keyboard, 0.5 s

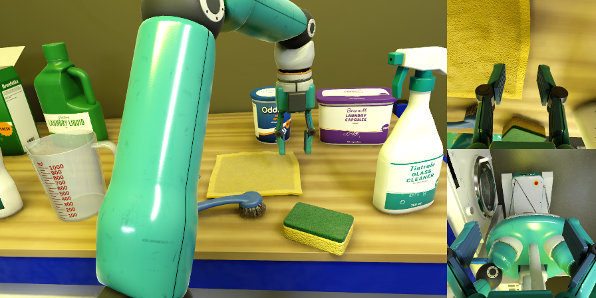R 249 125 42, 0 100 0, -12 0 -99, 96. L 123 297 634, 0 100 0, 100 0 -8, 40. Camera 361, -4 42 91, 100 9 0

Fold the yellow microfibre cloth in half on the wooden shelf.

L> d1 f43 w1
